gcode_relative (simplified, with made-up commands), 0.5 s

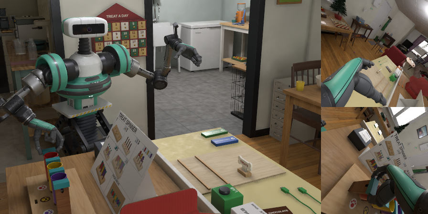R 441 -454 966, 31 -11 -94, 34 94 1, 48, tips 13 12 124, 26 75 125, 4 76 124, -10 43 56, -22 42 51. L 475 312 1219, 56 -74 -38, -76 -63 12, 96, tips 15 12 123, 21 -106 124, 4 -106 125, -13 -107 122, -28 -104 102. Base. Camera 1707 -1049 1592, -69 65 -32, 69 72 -1

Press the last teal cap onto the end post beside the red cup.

T1 G91 G1 X-1.3 Y1.2 Z10.4 A0.0 B0.0 C0.0 S69.5
T1 M100 (thumb) 2.1 -10.1 0.0
T1 M100 (index) -2.3 13.6 0.2
T1 M100 (middle) 1.0 14.6 1.2
T1 M100 (ring) 0.4 -1.5 4.2
T1 M100 (little) -0.5 -1.2 3.2
